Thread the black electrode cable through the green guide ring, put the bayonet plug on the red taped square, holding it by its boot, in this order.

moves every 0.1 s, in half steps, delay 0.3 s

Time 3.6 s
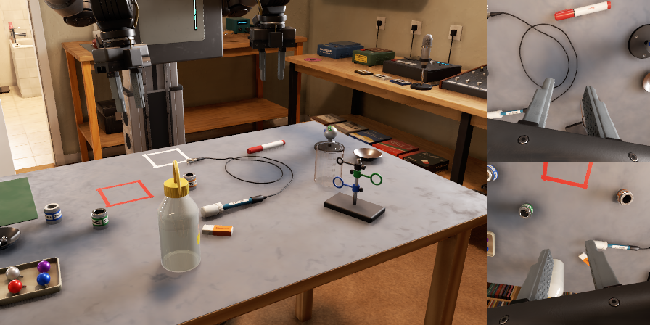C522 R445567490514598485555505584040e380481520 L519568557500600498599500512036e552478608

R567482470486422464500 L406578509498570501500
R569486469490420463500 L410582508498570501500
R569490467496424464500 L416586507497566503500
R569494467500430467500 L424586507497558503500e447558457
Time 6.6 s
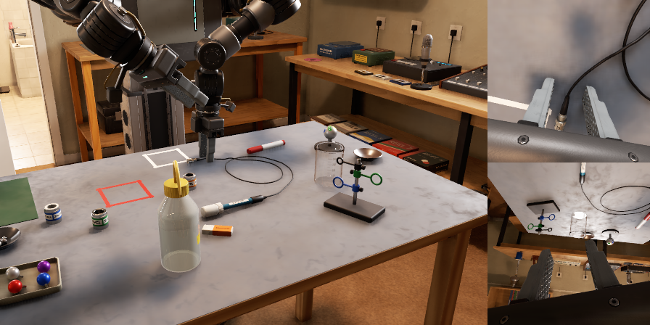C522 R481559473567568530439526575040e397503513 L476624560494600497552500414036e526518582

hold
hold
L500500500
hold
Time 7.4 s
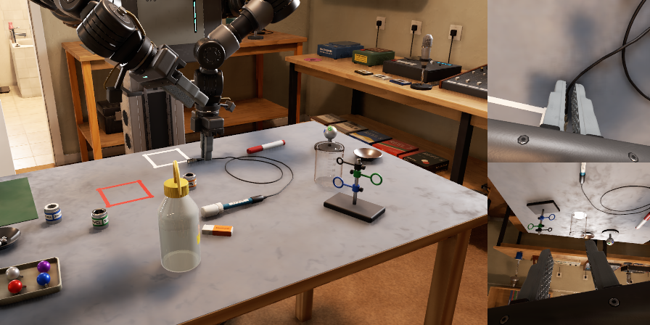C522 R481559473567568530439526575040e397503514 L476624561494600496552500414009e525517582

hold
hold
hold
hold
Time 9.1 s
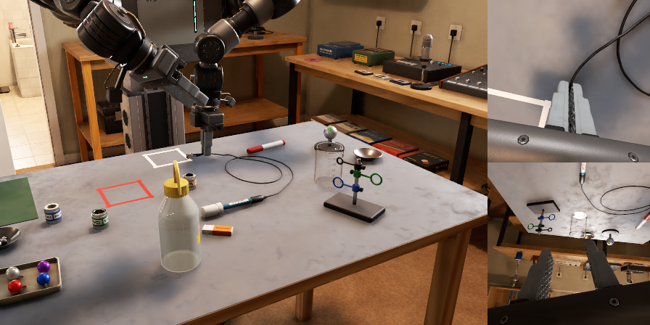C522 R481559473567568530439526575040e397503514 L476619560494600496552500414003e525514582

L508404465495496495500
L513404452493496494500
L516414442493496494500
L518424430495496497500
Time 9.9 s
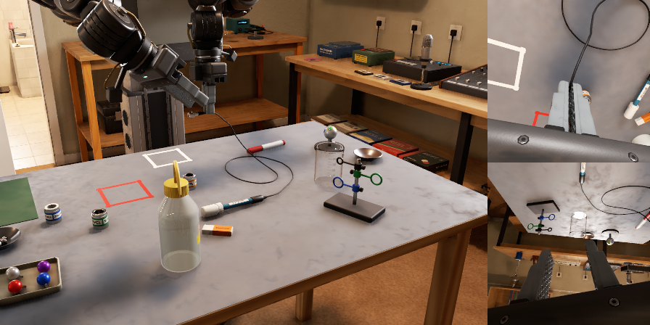C522 R481559473567568530439526575040e397503513 L481584542500599489556491418003e523489587

L509478469
L506490485
hold
hold
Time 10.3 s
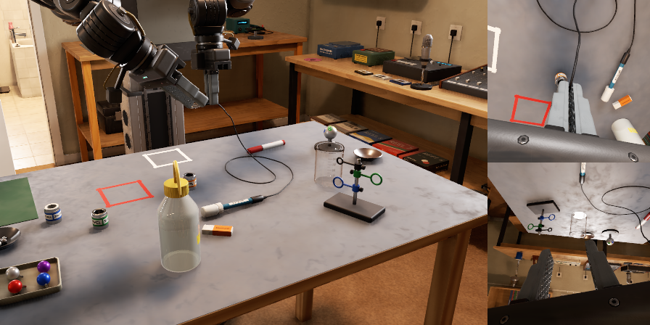C522 R481560473567568530439526575040e397503513 L484575529503599485557486419003e516484587

hold
B503500501
B513500505
B526500510
B538501515
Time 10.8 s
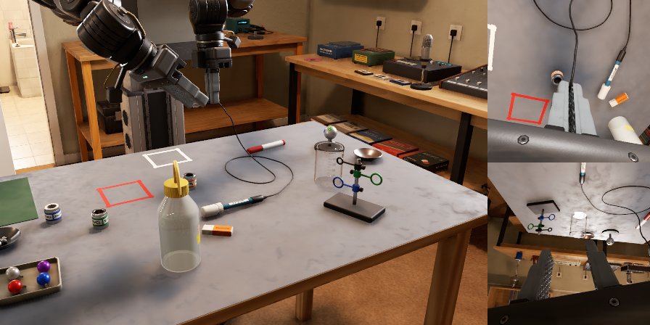C522 R481559473567568530439526575040e397503513 L484574528503599485557486419003e515484587

B549501520
B555501521
R504500499 B557501521
B557501522
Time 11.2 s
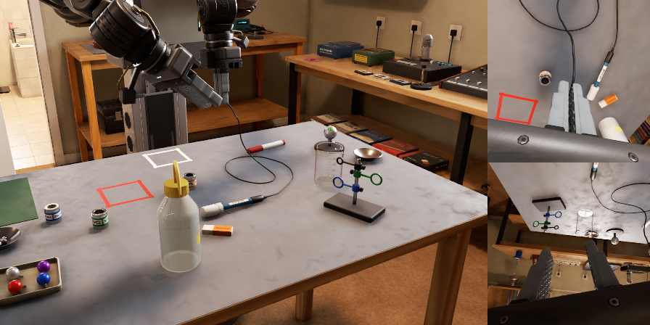C522 R491559466566568532437527573040e406503504 L493574521504599485560485421003e523484580

B552501520
B544501518
R497498503 B534501513
B521500507
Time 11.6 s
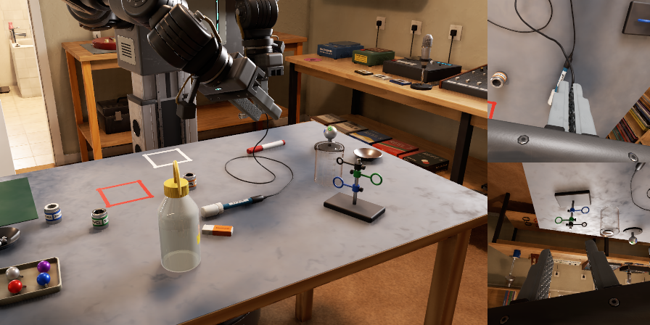C522 R517559449564568537433526569040e430503482 L515574504505599485565486425003e541484566

hold
hold
hold
hold
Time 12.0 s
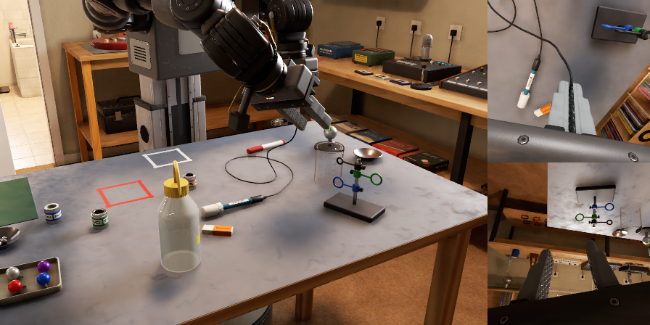C522 R534560439562568539429525566040e445503469 L530575494505599486568486428003e552484558

hold
hold
hold
hold
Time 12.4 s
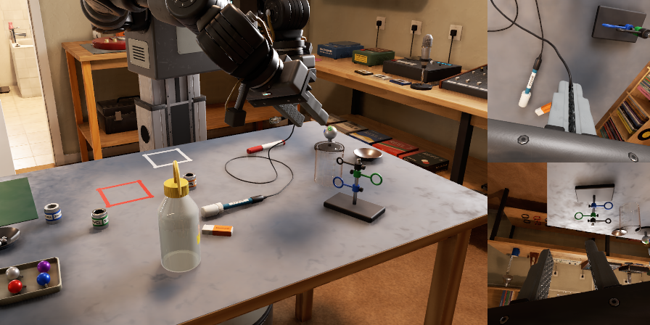C522 R533559441562568539430526566040e444503469 L529574495506599485568485428003e552484558

hold
hold
R503510499 L509504493
R504522501 L517508483
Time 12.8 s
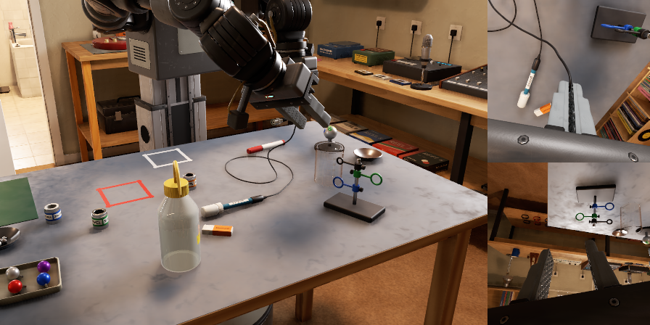C522 R533559440562568539430526566040e445503469 L529574495505599486568486428003e552484558

R508534507 L529514468498498499500
R513540511 L542520456497498497500
R512528509 L556528444497498497500
L567532431495498496500
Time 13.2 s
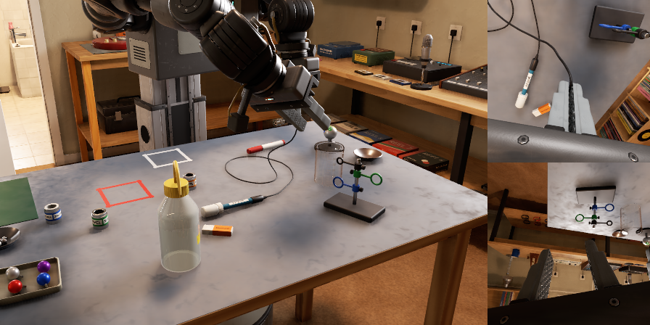C522 R534561440562568539430526566040e445504469 L531575493505599486568486428003e552485557

L568532430493498495500e478570472
L567530431490498494500e480574475
L563530436483498494500e486566482
R503504503 L560530439479498492500
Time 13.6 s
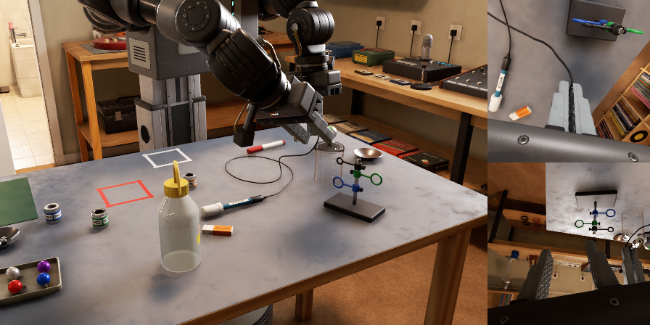C522 R536567442562568539430526566040e446507468 L542581482507598484569483429003e549494553

R517526517 L562530445478498491500
R534550534 L562526449476496491500
R549558551 L562524466481496493500
R556552560 L565522486
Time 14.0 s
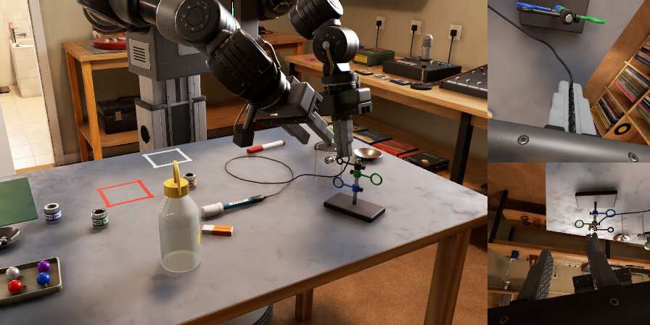C522 R536567442562568539430526566040e446508468 L556587468511596475569474432003e545509548

R559546563 L567518509501498498500
R557542563 L568516528509498499500
R551536556 L569514544515498501500
R541528544 L565512553516498502500
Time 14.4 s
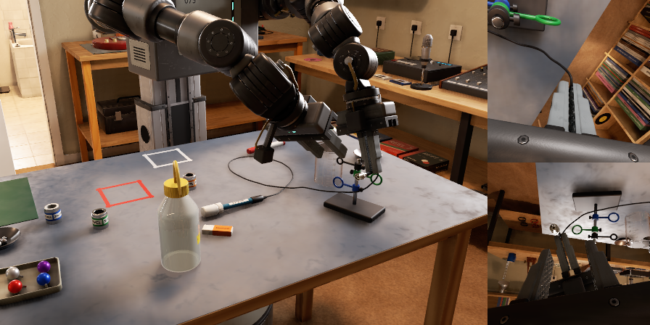C522 R545578452562568539430526566040e451514469 L569592461516592464568463437003e547517548

R529520530 L561512560515498501500
R518512520 L556512566510498502500
R506506511 L543510568507498503500
R500502504499500502500 L531510565506500502500e578476543
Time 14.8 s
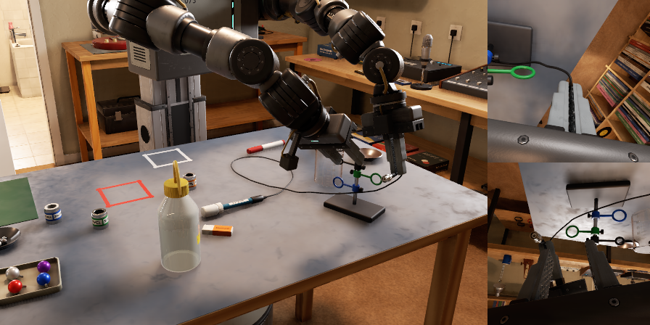C522 R556586463562568539430526566040e458519472 L583596468516595472569469435003e552521549

L512510558e573482543
L495510552502500501500e563486541
R500500500 L481508538
L475508527
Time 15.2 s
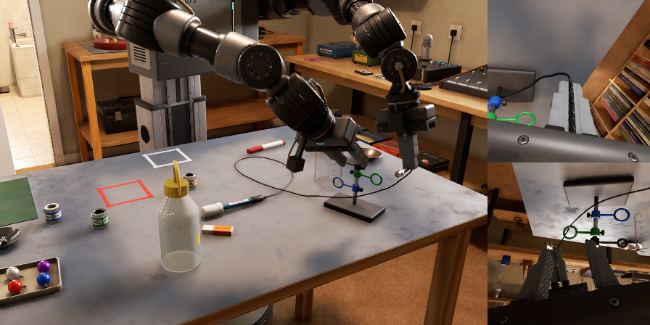C522 R559588466562568539430526566040e460520473 L593598482516596478570473434003e568515557

L479502516
L485504511
L492502505
hold
